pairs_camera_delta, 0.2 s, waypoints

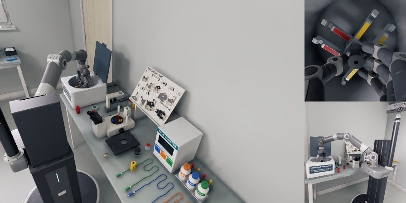R -653 -174 1742, -12 82 56, 93 29 -23, 29, tips 0 -25 176, 30 21 177, 0 27 178, -30 18 177. Base. Camera 1844, 12 -82 -56

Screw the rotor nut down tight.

position x=+1 y=+0 z=+1 rotation rx=-3.1 ry=+21.1 rz=+14.4 grip=-15 thumb thumb_x=+0 thumb_y=+3 thumb_z=-1 index index_x=+0 index_y=+1 index_z=+0 middle middle_x=+0 middle_y=-6 middle_z=-2 ring ring_x=+0 ring_y=+1 ring_z=+0 | base forward=+0 left=+0 turn_left=+0.0
